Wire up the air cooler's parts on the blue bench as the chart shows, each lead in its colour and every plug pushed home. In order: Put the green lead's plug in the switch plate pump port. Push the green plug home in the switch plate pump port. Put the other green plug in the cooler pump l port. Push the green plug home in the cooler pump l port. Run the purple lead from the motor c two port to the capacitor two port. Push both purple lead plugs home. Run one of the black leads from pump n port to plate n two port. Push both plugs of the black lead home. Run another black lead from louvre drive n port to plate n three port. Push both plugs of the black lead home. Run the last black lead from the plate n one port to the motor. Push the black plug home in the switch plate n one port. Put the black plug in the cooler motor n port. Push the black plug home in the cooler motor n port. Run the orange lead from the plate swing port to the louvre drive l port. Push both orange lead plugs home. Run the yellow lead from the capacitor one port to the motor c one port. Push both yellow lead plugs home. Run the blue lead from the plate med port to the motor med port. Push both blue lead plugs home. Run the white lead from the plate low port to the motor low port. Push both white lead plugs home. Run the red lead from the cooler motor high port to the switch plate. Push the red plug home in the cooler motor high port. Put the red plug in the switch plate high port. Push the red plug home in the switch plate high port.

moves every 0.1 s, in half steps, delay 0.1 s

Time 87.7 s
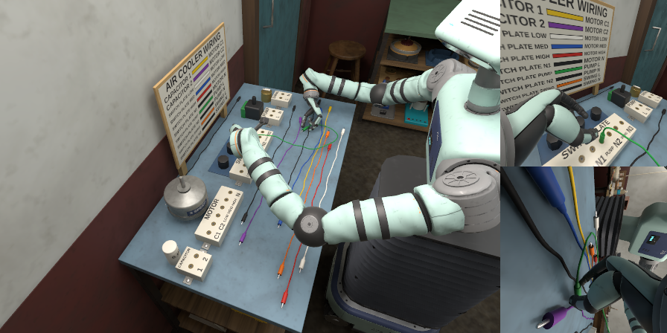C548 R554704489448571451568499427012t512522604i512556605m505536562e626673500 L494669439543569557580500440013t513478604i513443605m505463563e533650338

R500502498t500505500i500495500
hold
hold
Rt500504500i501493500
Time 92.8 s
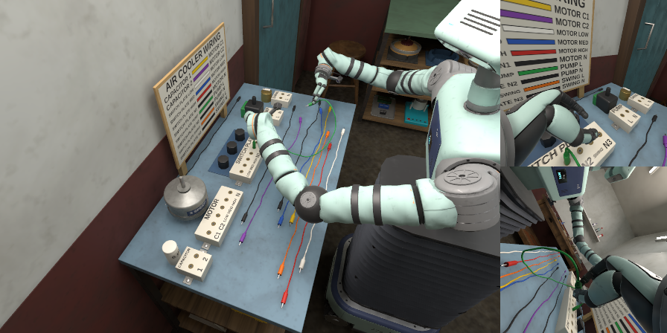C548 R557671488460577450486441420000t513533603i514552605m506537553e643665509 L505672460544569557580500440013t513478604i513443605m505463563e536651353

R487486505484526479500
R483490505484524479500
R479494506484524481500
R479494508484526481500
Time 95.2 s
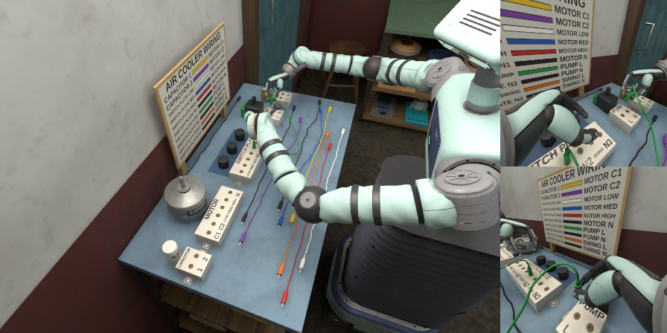C548 R518679503490570429401493508000t513533603i514552605m506537553e616650510 L505672460543569557580500440013t513478604i513443605m505463563e536651353

R500514498498502492500
R501504496
R501500496
hold
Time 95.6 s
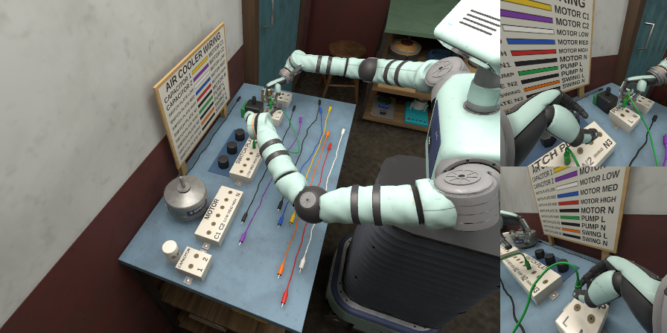C548 R517684503494569428400500508000t513533603i514552605m506537553e612651508 L505672460543569557580500440013t513478604i513443605m505463563e536651353

hold
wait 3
R503494495 L501494496
hold
hold
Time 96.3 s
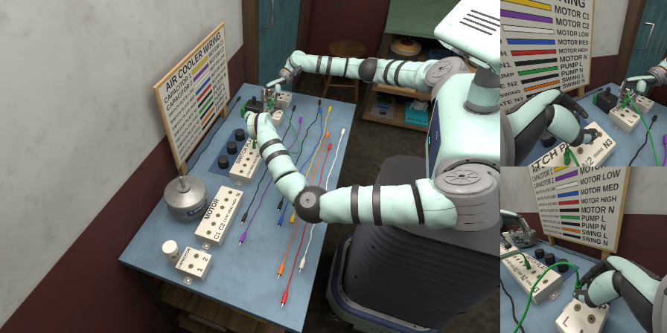C548 R517684503494569428400500508000t513533603i514552605m506537553e612651508 L505672460544569557580500440013t513478604i513443605m505463563e536650353

hold
R505502495
R509510494502500500500
R509512494
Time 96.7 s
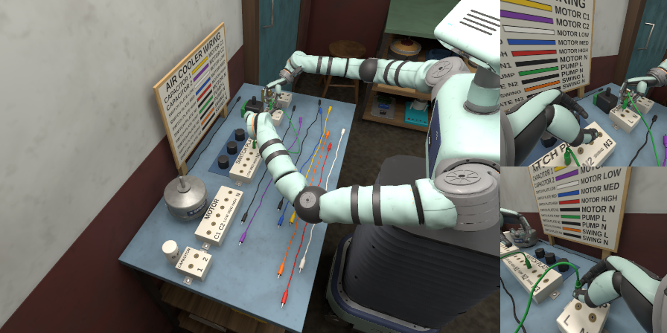C548 R518685502494570428400500508000t513533603i514552605m506537553e613651508 L505672460544569557580500440013t513478604i513443605m505463563e536650353

R507510495
R503510495 L502496498
R502508498
R502506498
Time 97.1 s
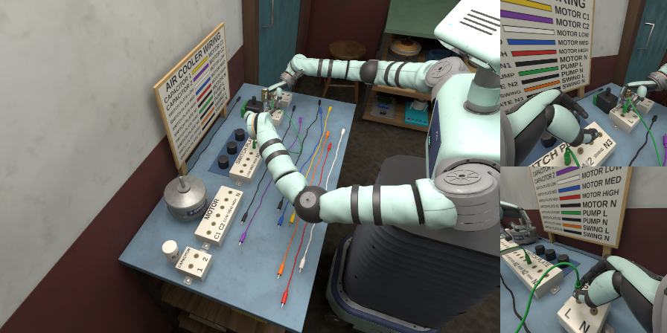C548 R519689502494570429400500508000t513533603i514552605m506537553e614653508 L505671460544569557580500440013t513478604i513443605m505463563e536650353

R504504497502500498500
hold
hold
hold
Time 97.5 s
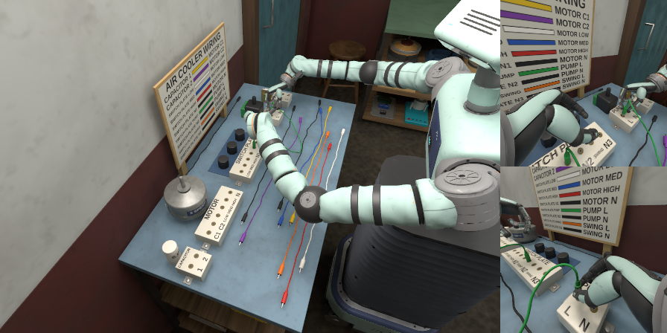C548 R519689502495570429400501508000t513533603i514552605m506537553e613653508 L505671460543569557580500440013t513478604i513443605m505463563e536650353

R501500496
hold
R502500498
hold
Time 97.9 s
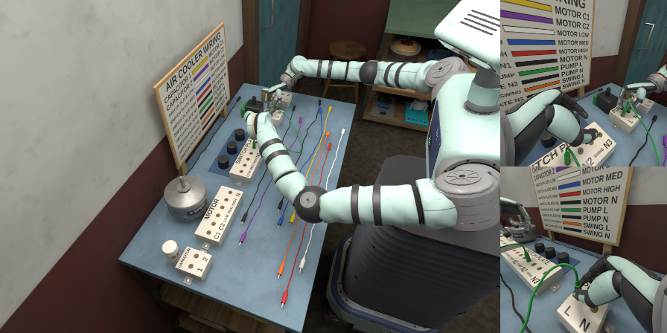C548 R519690502495570429400501508000t513533603i514552605m506537553e613653507 L505671460543569557580500440013t513478604i513443605m505463563e536650353

hold
hold
R502500498
R502502498
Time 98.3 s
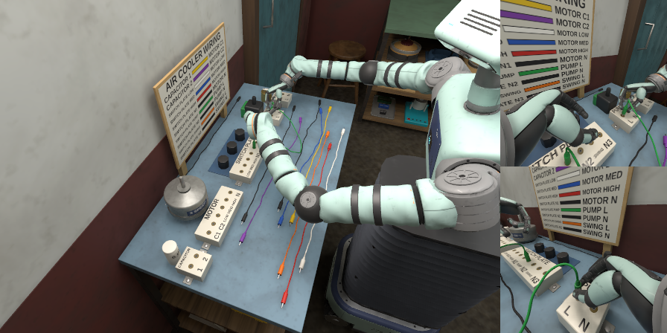C548 R519690502495570429400501508000t513533603i514552605m506537553e613653507 L505671460543569557580500440013t513478604i513443605m505463563e536650353

R501502496
R501502496
R501504496
hold
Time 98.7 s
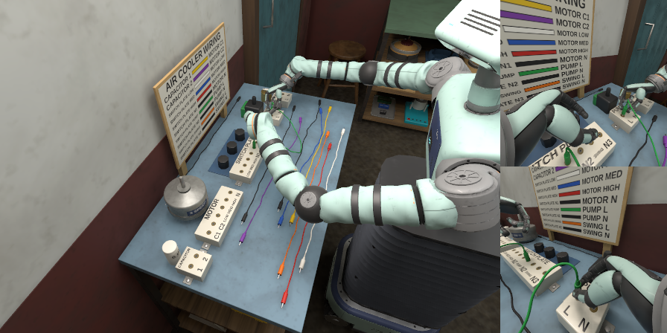C548 R519690502495570429400501508000t514533603i514552605m506537553e613653507 L505671460543569557580500440013t513478604i513443605m505463563e536650353

hold
hold
hold
hold
R501502496
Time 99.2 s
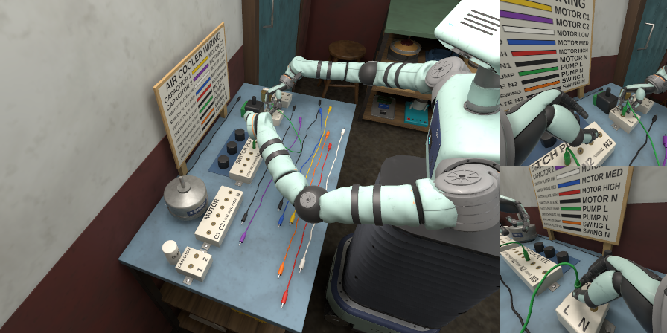C548 R519691502495570429400501508000t513533603i514552605m506537553e613654507 L505671460543569557580500440013t513478604i513443605m505463563e536650353

hold
R502502498
R504504499
R504504497
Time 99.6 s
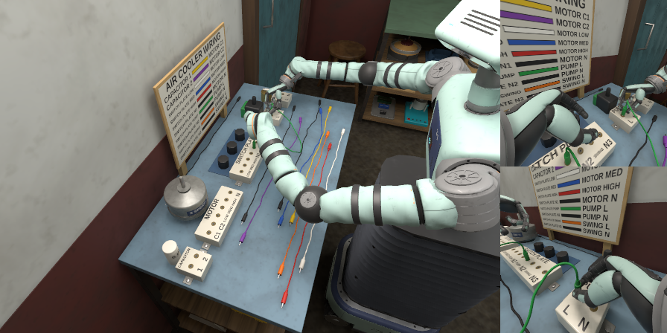C548 R519691502495570429400501508000t514533603i514552605m506537553e612654507 L505671460543569557580500440013t513478604i513443605m505463563e536650353

R501504496500500500500t500511496i501489497
hold
hold
hold
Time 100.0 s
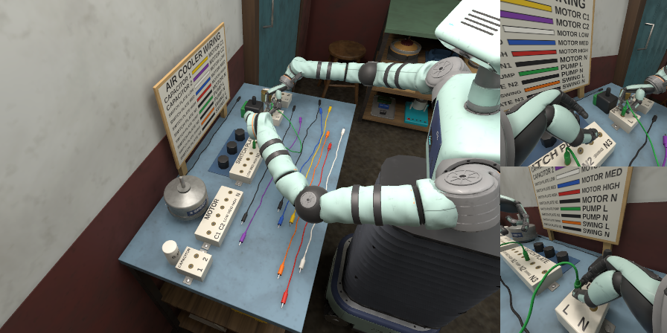C548 R518691502494570429400500508000t514533603i514552605m506537553e612654507 L505671460543569557580500440013t513478604i513443605m505463563e536650353

R503500495t500508497i501491497
R503498495t500503499i500497499
Rt500499500i500501500
R502494498t500499500i500501500
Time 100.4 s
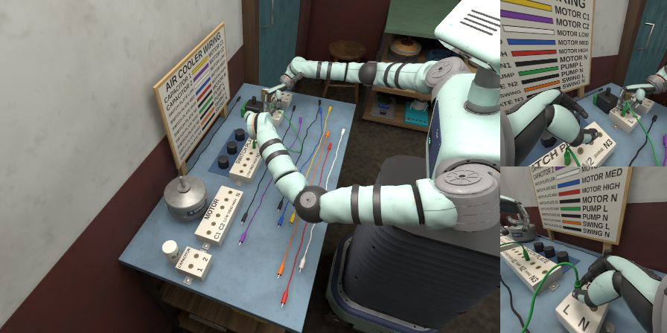C548 R519691502494570429400501508000t514532604i514552605m506537553e613654507 L505671460544569557580500440013t513478604i513443605m505463563e536650353

R501488496t500498500i500502500
R499480494498500502500
R499476494
R499476494i500499500
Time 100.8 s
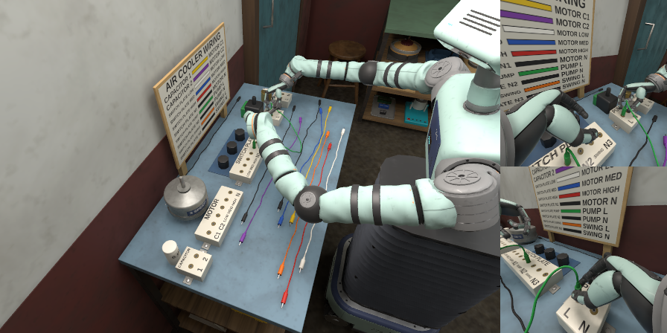C548 R518688502494570428400500508004t514530604i513555605m506537553e613653507 L505671460543569557580500440013t513478604i513443605m505463563e536650353

Ri500498500
Rt500497500i500499500m500499504
Rt499496501m500499506
Rt499495501i499501500m500499505
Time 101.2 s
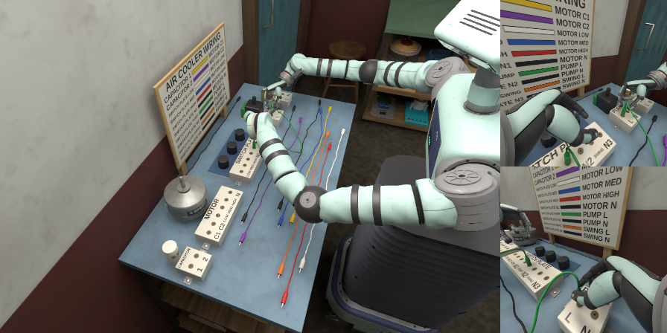C548 R518687502494570428400500508003t514529604i513553605m506537554e613652508 L505671460543569557580500440013t513478604i513443605m505463563e536650353

Rt499500501i499498500m500500507
Rt500504500i500496500
R499498496
Rt500505500i501495500
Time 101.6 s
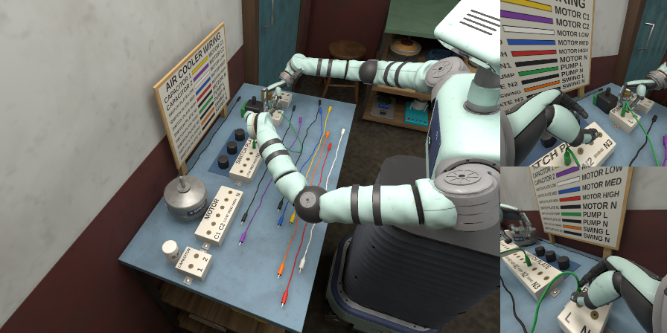C548 R518687502494570428400500508003t513528605i513551605m506536562e613652508 L505671460543569557580500440013t513478604i513443605m505463563e536650353

Rt499504500i500495500
Rt499504500
Rt499499500i500496500
Rt501504498i501496498m500500499
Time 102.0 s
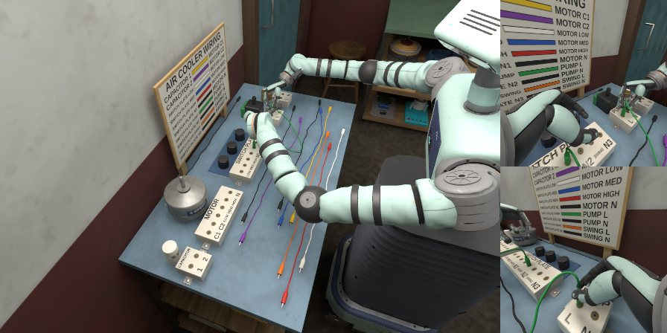C548 R517687501494570428400500508000t513531605i513548606m506536563e612652507 L505671460543569557580500440013t513478604i513443605m505463563e536650353

R502498498t501508497i502492497m500500497
R504504497t501511496i501492496
R504510497i501492497m500500497
R504516497t500510497i501491497m500500497
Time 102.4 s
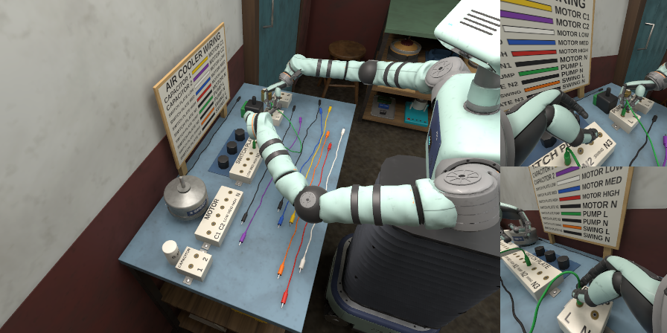C548 R518688502494570428400500508000t514532604i514546605m506536560e612653507 L505671460543569557580500440013t513478604i513443605m505463563e536650353

R504522497
R504524497500500498500m500500497
R502520498
hold
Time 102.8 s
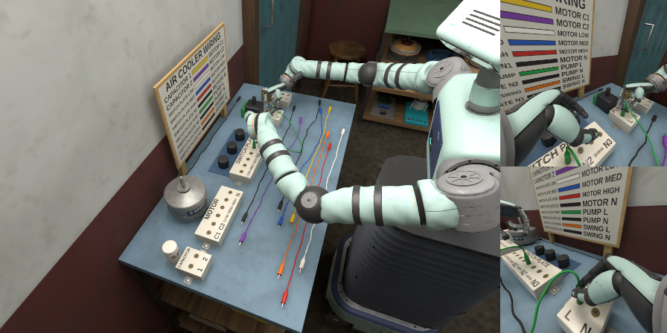C548 R518689501493569428400499509000t515532604i514546605m506537557e612654506 L505671459543569557580500440013t513478604i513443605m505463563e536650353

Rm500500498
R504516499
hold
Rt499508497i501493497m500500499 L500498498
R504512499t499503499i500498499 L498496488496498503500
R504508499t500499500i500501500m500500501 L497492474489498506500
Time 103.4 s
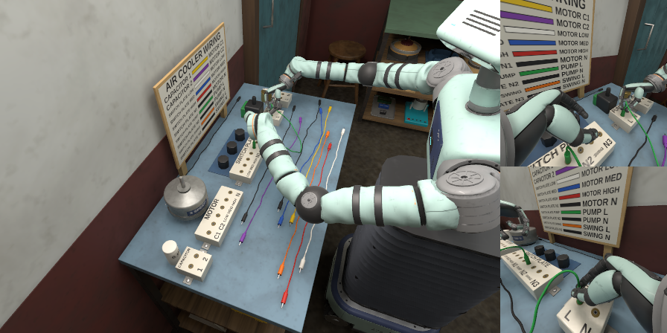C548 R518689501493569428400499509000t516532604i514545605m506537555e611654506 L505671459543569557580500440013t513478604i513443605m505463563e536650353

R504504499t500499500 L495488454482496510500
R504496499t499498500i499502500 L492486436474494515500
R506488501t499498500i499503500 L489486423471496518500
R507478505t499494500i499507500m500500501 L489488414469496518500
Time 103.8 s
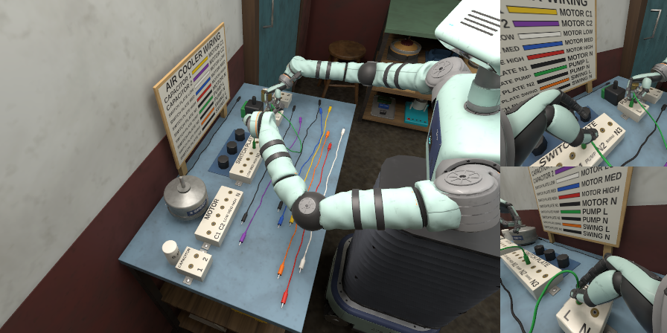C548 R518689502494569428400500508000t516530605i514548605m506537555e612653507 L503670447534581547582498443013t513478604i513443605m505463563e531645342

R510462508502500500500t498493500i499509500m500500504 L490492408469494516500
R512450510506500499500 L489498402470494516500
R516446507512502498500t498496500i499504500m500500504 L486502399470496516500
R519444502520506496500m500499503 L486508397469496516500
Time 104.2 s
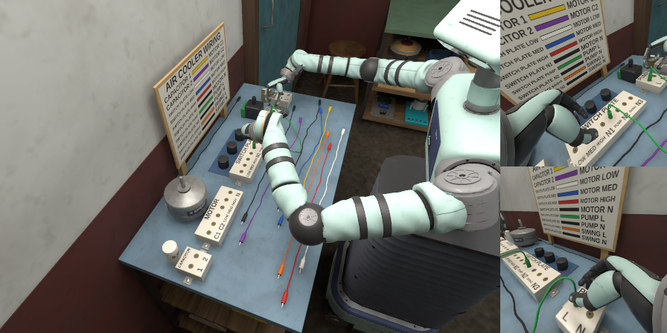C548 R519683504494571430400501509009t514524605i513556605m506537558e614650509 L500669430522592531585497447013t513478604i513443605m505463563e530640332

R524446497527506493500m500500502e532448530 L486508397469494516500
R527450493533508492500m499500502 L486508399469494516500
R529462490535508491500 L486508399469494516500
R529476490535508491500 L486508397470494516500
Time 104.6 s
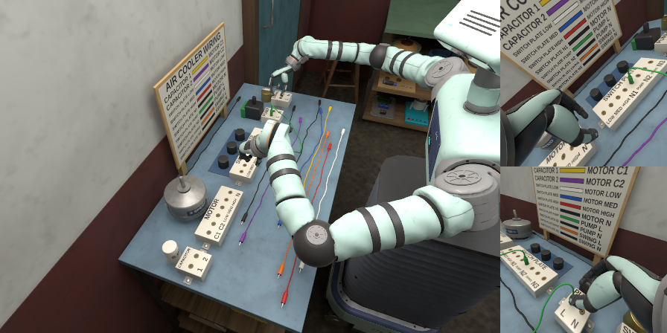C548 R525671505495586449401503515012t513522605i513557605m505536562e624636517 L497672404507599507588497452013t513478604i513443605m505463563e531633315

R531490490535508489500 L484510397470494516500
R532502488533508490500 L485512403470494516500
R533506490533506492500 L487520411472494514500
R533508490535506491500 L489528421474496511500
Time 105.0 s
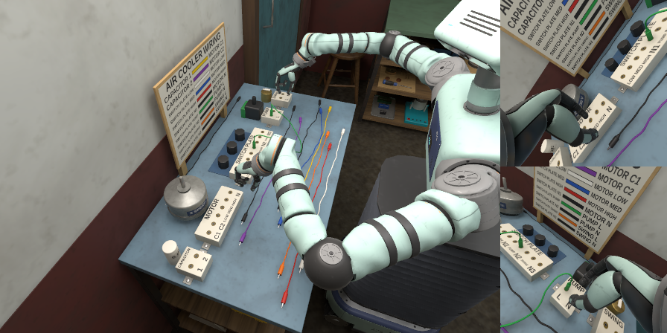C548 R530670503498595470403505522012t513522605i513557605m505536562e628630519 L493674384496599489590499456013t513478604i513443605m505463563e534631306

R533506490535508489500 L491536434478496510500
R533506490535508489500 L493544442482496510500
R533510490535508489500 L495542452485498509500
R533512490535508489500 L496536460487498509500
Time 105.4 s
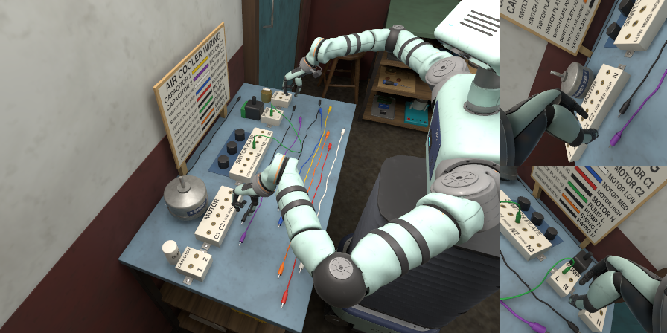C548 R538673503503600496404504529012t513522605i513557605m505536562e630626520 L491682369489595472591499460013t513478604i513443605m505463563e537632299

R531522490533508492500 L499522474491498506500
R529534490531506492500 L500510488
R525546491527506493500 L501502496
R521552494523506493500
